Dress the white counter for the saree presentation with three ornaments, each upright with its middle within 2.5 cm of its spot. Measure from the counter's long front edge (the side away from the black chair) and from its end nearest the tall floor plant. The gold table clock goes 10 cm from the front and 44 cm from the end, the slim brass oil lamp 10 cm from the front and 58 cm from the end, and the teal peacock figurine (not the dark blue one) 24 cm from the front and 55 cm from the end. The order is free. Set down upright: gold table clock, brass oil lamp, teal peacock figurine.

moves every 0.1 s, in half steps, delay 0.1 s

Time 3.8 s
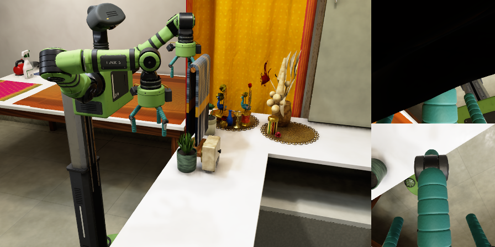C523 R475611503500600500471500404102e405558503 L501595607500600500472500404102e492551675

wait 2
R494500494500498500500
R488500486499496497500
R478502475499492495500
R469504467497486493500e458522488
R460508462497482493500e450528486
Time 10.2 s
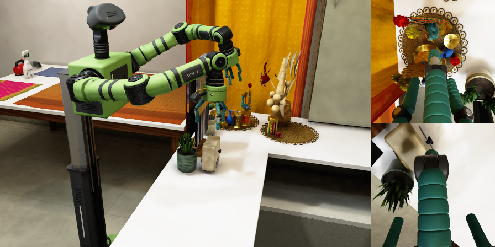C523 R525621538497599488596500472102e463584527 L558608642529592526522520405044e497561681

R513556529503500499500e509516505 L557546499499498497500
R517566534504500500500e509528508 L568554499499498497500
R517570534505500499500e512534507 L572560502498498496500
R515568530e509534508 L564560502
R507562519 L550556507500498496500
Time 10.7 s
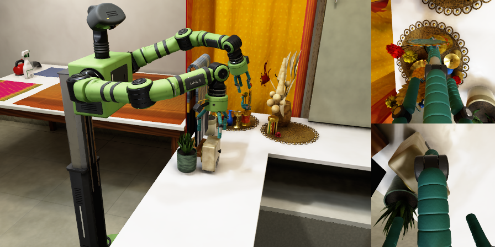C523 R528633545497600491596500472102e464588528 L570618642530592526524519405044e501568675

R502558508 L533554511
R499554502 L522552514499500497500
R498550499 L518550513
R498546499 L517548515
R501538498 L514540511
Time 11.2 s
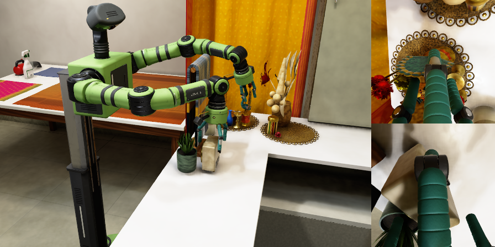C523 R529646546497600491596500472102e465595528 L577630644532591526525518405044e504576672

R500524500 L509526508
R500512500
hold
R500500500500500500460 L497500501500500500460
R500498500500500500460 L500500500500500500460
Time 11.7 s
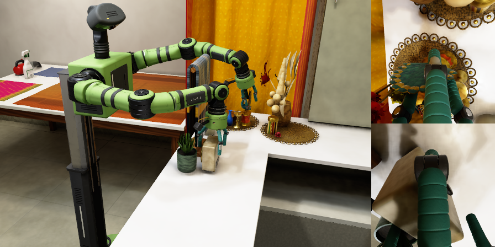C523 R529650546498600491596500472102e464598528 L579634645532591526525518405044e505579673

R500500500500500500461 L500500500500500500460
hold
hold
hold
hold
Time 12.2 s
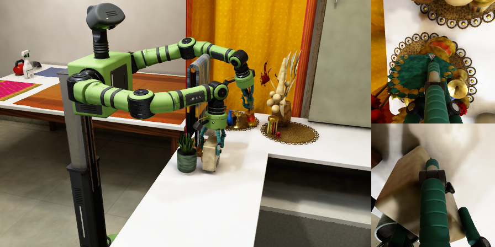C523 R528650546498600491596500472079e464598528 L578633645532591526525518405010e505578673

hold
R503498499 L502506501
R505486496 L496496502
R509472494 L491486504
R510458492 L484470507e491470515
R507454493 L477452507e490464517
R501464494 L469436509
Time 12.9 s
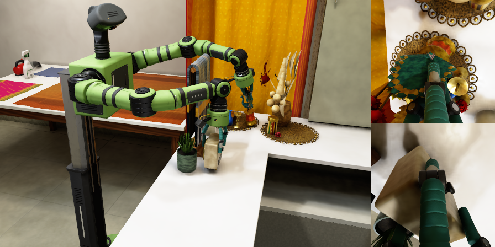C523 R530645545497600491596500472079e465596528 L577631646531592525525518405010e504577675

L463428508
L467430508
L473440507
L482464506
hold
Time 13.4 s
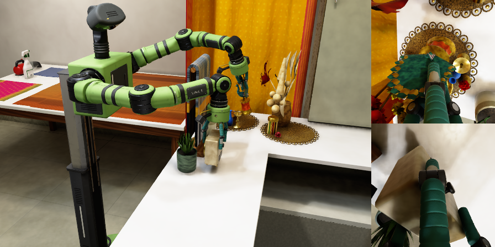C523 R530642544497600491596500472079e465594529 L571618648532591525525518405010e501569680

R498498499
L497494501
L498494499503500499500
hold
hold
L497498501
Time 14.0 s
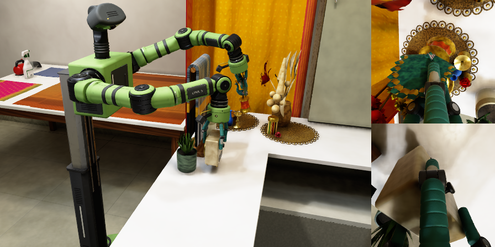C523 R531642544497600491596500472079e465594529 L570616648531591526525518405010e500568680

hold
hold
R495496501
hold
hold
hold
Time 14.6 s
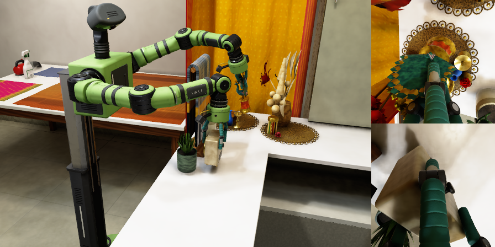C523 R530642544498600491596500472079e465594529 L570617648531591526525519405010e500568681

hold
R490496470 L489466503500502493500
R481494439 L478436501499504486500
R471490405 L460408489499506478500e469448535
R464488389 L442402469501506475500e464444528
R461488380 L427410446502506473500e464444513
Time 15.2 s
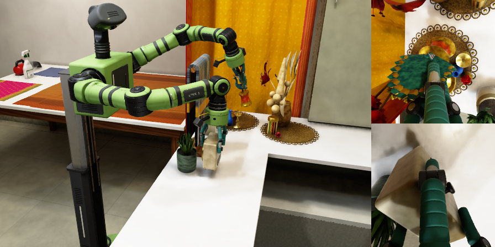C523 R528641534497600491596500472079e462594524 L566607647540588525524516404010e498563685

R460490377 L421424431501506475500e468450499
R458494381 L413440428498506480500e470454496
R454494383 L404448439493506489500e471458501
R445496387 L389458463487504502500e470466519
R437498392 L376466488484502514500e470476538
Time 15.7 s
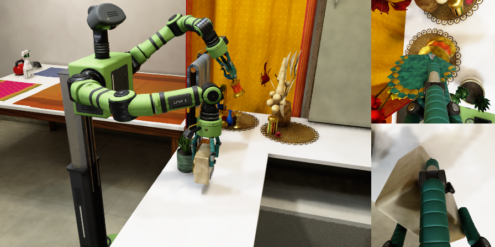C523 R519640507497600492596500472079e452593512 L548592633554582521522510403010e491552686

R431500395 L369474507481500524500e470486552
R429500398 L367480518481500528500e472492558
R430502396 L371482512477500533500e474496554
R430502396 L374482498476500535500e477498542
R431504395 L383480473475500537500e484494518
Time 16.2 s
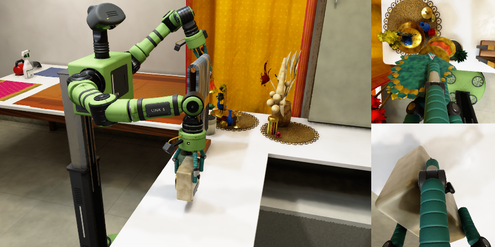C523 R504641484498600492596500472079e439594503 L520587634537592507520499402010e484549696

R429502394 L393478449474500538500e494492494
R429502394 L409476419474500538500e505488468
R429504394 L426474399475500537500e513486445
R431504395 L440474384476500535500e518488429
R435508399 L450474378476500535500e519492423
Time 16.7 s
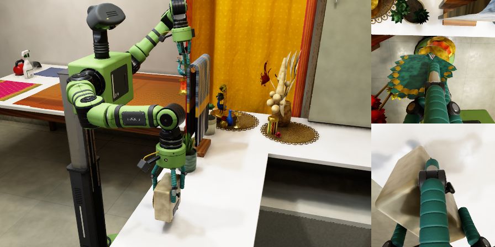C523 R489642460498600492596500472079e429594498 L500582620511599489522487403010e483547694

R447524421 L458476388479500531500e517496426
R464538448 L466480406482500526500e514500438
R481542474 L478486440488500516500e508500460
R494532491500500500522
R499516502
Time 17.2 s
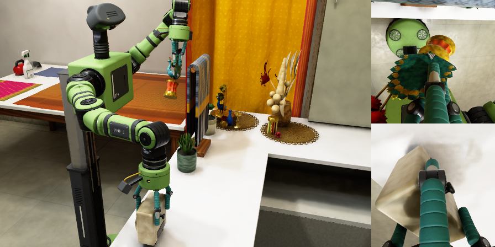C523 R480648446498600492596500472079e429595498 L492579599492597477526480406010e487546679

L498496503
L498496503497500501500
hold
hold
R498496499
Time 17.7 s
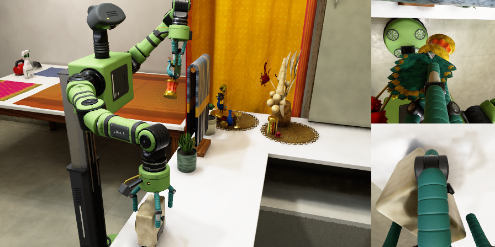C523 R480650447498600492596500472101e429596498 L492578599492597475526478406010e487546679

R499468502
R500434507
R500402519500502500500
R500388535502506501486
R495400565509512501500
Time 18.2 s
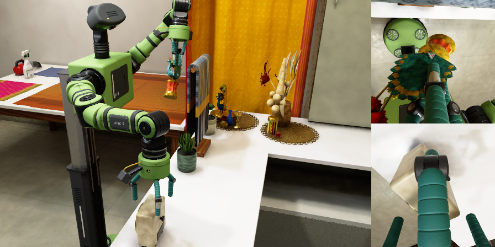C523 R480638448498600492596500471101e429592498 L492578599492597476526478406010e487546679

R490422597515520502500e456476487
R485446620520526503500
R485456629521528504500
R484460633523530505500
R486460634524530503500e467496492
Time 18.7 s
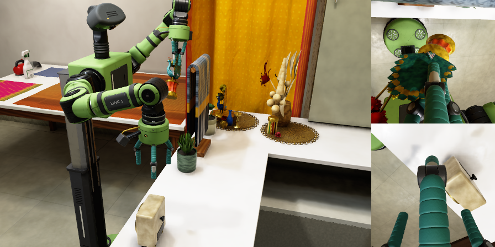C523 R478623470496600503590505456087e420588496 L492578599492597476526478406010e487546679

R486460634524530503500e471490494
R485458636524528503500e470488496
R483460635526528504500
R483460635526530504500
R486460634526530504500
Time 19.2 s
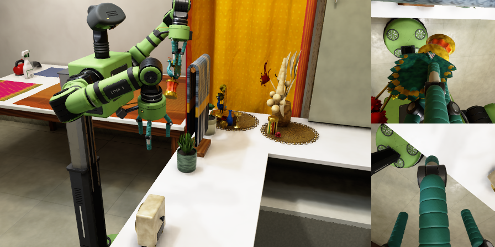C523 R475614499497598520578514439087e413586494 L492578599492597476526478406010e487546679

R489458634524530503500
R490458635524530503500
R495456635524530503500
R497456636526530504500e507482504
R502454635526528504500
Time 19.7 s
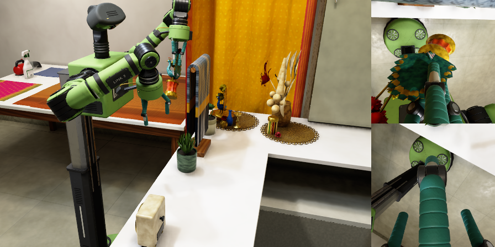C523 R473604528502594535562526426087e412585494 L492578599492597476526478406010e487546679

R507456635524528503500
R512454634524530503500
R517454634524530503500
R519452634524530503500
R522452633524528503500e544466520
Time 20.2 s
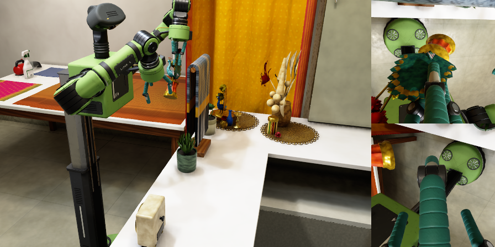C523 R475595556510587549544540420087e417581496 L492578599492597476526478406010e487546679

R521452630524528503500e542460523
R520458620522526502500
R517464602521524501500
R512476566
R506486532509508501500
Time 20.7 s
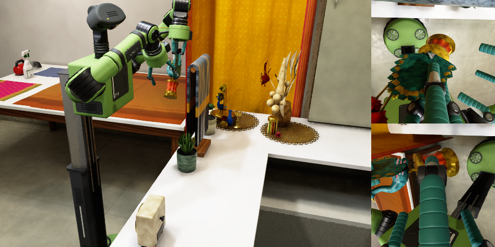C523 R479586582519579558527552419087e426573501 L492578599492597476526478406010e487546679

hold
hold
hold
R499500502
hold
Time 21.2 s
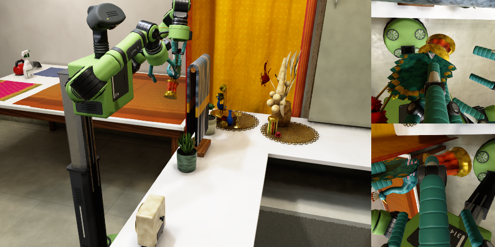C523 R480585584520578559526554420087e428572502 L492578599492597476526478406010e487546679

L498498503
R501500503 L496496502
hold
L497496501
hold
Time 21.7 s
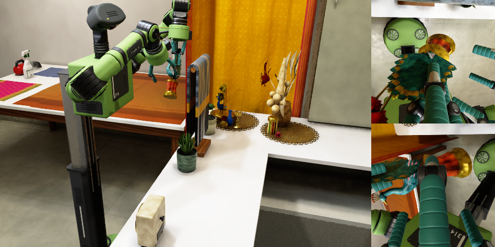C523 R480585584520578560526554420087e428572502 L491578599492597476526478406010e487546679

hold
R506516513
R512534526
R519554538
R522560544
R519558542
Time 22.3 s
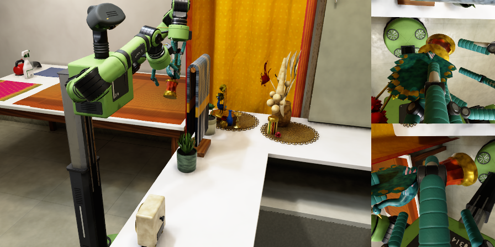C523 R482591589520578559526554420087e431573503 L491578599492597476526478406010e487546679

R515550537
R510540530e518504509
R506532525e514498508
R504520516e509498505
hold
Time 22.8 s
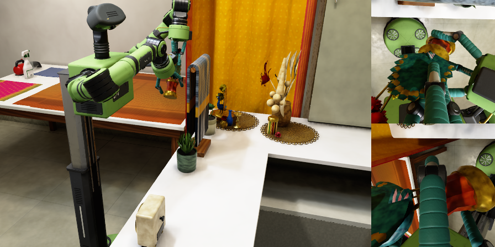C523 R485601596520578560526554420087e436574505 L491578599492597476526478406010e487546679

hold
R500500500500500500460
R498500499500500500460
R498500499500500500460
R498500499500500500460 L499496502499500502500
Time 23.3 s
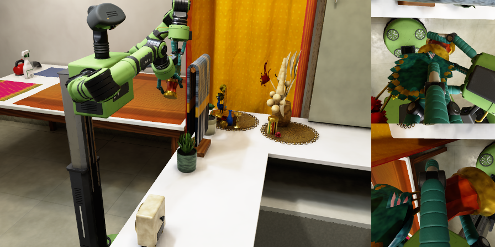C523 R485601597520578560526554420070e437574506 L492578599492597475526478406010e487546679

R501500498500500500490 L496496502
R501500498502500501490
R501500498502502501490
R501500498502502501490
hold
hold
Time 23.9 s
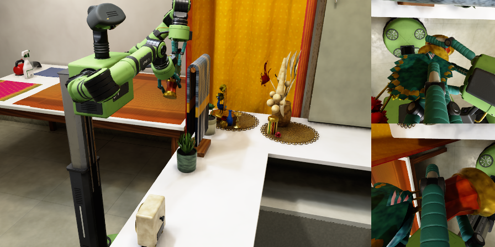C523 R485601597520578559527554420066e437574506 L492578599492597475526478406010e487546679

L497498501500500500526
hold
hold
R500496500500500500500
hold
hold
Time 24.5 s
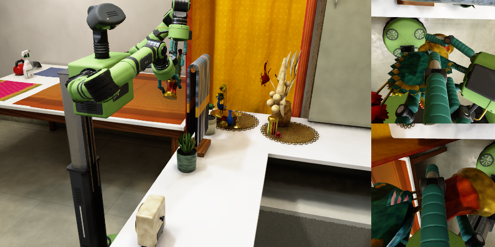C523 R485602596520578560526555420066e437575506 L491578599492597475526478406036e487546679

hold
hold
L500488504
L503466511
L504440521
L506420532
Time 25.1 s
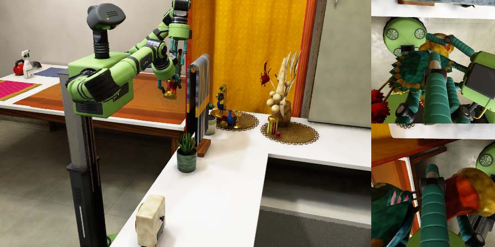C523 R486602596520578560526554420066e437574506 L492576600492597475526478406036e486545679

L509408547
L509404566e471474513
R496496484501506498500 L517432583504502498500
R491494457501516494500 L530478598508502495500
R483492424502526489500 L543526603511502493500
